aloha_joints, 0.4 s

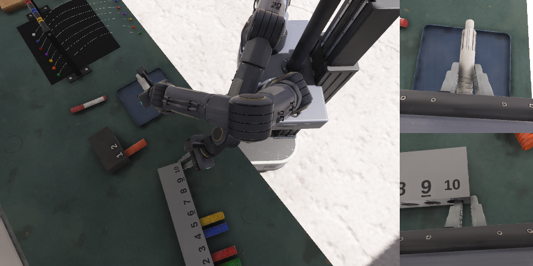R joints -73 82 -11 56 138 -43 79, 405 378 27, 61 18 -77, 30 -95 1, 13. L joints 25 36 32 106 -16 23 132, 520 114 63, 33 -50 -80, -84 -55 0, 24. Torso joints 483. Camera 360 611 987, -2 -34 -94, -100 3 1
[0.430, 0.624, 0.554, 1.858, -0.281, 0.407, 2.310, 0.22, -1.273, 1.430, -0.189, 0.975, 2.415, -0.754, 1.376, 0.12, 0.483]

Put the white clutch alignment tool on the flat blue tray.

[0.421, 0.670, 0.517, 1.867, -0.295, 0.350, 2.296, 0.00, -1.272, 1.431, -0.189, 0.973, 2.415, -0.755, 1.376, 0.09, 0.483]
